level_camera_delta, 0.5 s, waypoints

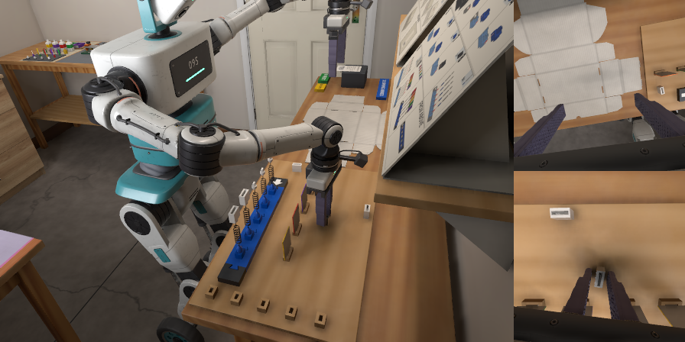R 126 669 743, 0 100 0, -48 0 -88, 28. L 233 417 1199, 0 100 0, -37 0 -93, 128. Base. Camera 700, -5 56 83, 100 8 0

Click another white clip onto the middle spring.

R500504500500500500472 L500500500
